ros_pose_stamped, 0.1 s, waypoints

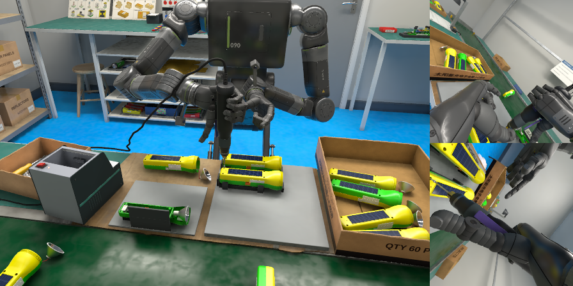R 566 -10 988, 86 50 -13, -50 86 -5, 20, tips 120 -1 27, 20 36 83, 5 31 82, -14 37 82, -27 34 82. L 416 20 928, 85 -51 -13, -51 -86 4, 55, tips 15 1 124, 15 -94 125, 6 -44 74, -10 -40 66, -21 -39 59. Camera 1252 2 1322, -86 -9 -50, -10 99 1
right_pose: {position: {x: 0.5665, y: -0.0097, z: 0.9879}, orientation: {x: -0.213, y: 0.721, z: 0.155, w: 0.641}}
right_gripper: {position: 0.0202}
right_thumb: {thumb_x: 0.1204, thumb_y: -0.0015, thumb_z: 0.0272}
right_index: {index_x: 0.0199, index_y: 0.0362, index_z: 0.0830}
right_middle: {middle_x: 0.0052, middle_y: 0.0313, middle_z: 0.0820}
right_ring: {ring_x: -0.0138, ring_y: 0.0370, ring_z: 0.0819}
right_little: {little_x: -0.0266, little_y: 0.0342, little_z: 0.0816}
left_pose: {position: {x: 0.4164, y: 0.0197, z: 0.9280}, orientation: {x: 0.730, y: -0.187, z: 0.630, w: 0.188}}
left_gripper: {position: 0.0546}
left_thumb: {thumb_x: 0.0149, thumb_y: 0.0008, thumb_z: 0.1243}
left_index: {index_x: 0.0147, index_y: -0.0942, index_z: 0.1253}
left_middle: {middle_x: 0.0063, middle_y: -0.0435, middle_z: 0.0740}
left_ring: {ring_x: -0.0097, ring_y: -0.0400, ring_z: 0.0659}
left_little: {little_x: -0.0211, little_y: -0.0390, little_z: 0.0593}

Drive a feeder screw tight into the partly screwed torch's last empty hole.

right_pose: {position: {x: 0.5653, y: -0.0101, z: 0.9900}, orientation: {x: -0.208, y: 0.723, z: 0.153, w: 0.640}}
right_gripper: {position: 0.0189}
right_thumb: {thumb_x: 0.1203, thumb_y: -0.0019, thumb_z: 0.0280}
right_index: {index_x: 0.0197, index_y: 0.0339, index_z: 0.0761}
right_middle: {middle_x: 0.0053, middle_y: 0.0298, middle_z: 0.0770}
right_ring: {ring_x: -0.0145, ring_y: 0.0377, ring_z: 0.0766}
right_little: {little_x: -0.0276, little_y: 0.0312, little_z: 0.0772}
left_pose: {position: {x: 0.4158, y: 0.0191, z: 0.9283}, orientation: {x: 0.729, y: -0.187, z: 0.631, w: 0.188}}
left_gripper: {position: 0.0545}
left_thumb: {thumb_x: 0.0148, thumb_y: 0.0008, thumb_z: 0.1240}
left_index: {index_x: 0.0154, index_y: -0.0937, index_z: 0.1253}
left_middle: {middle_x: 0.0063, middle_y: -0.0436, middle_z: 0.0741}
left_ring: {ring_x: -0.0097, ring_y: -0.0397, ring_z: 0.0652}
left_little: {little_x: -0.0209, little_y: -0.0389, little_z: 0.0593}
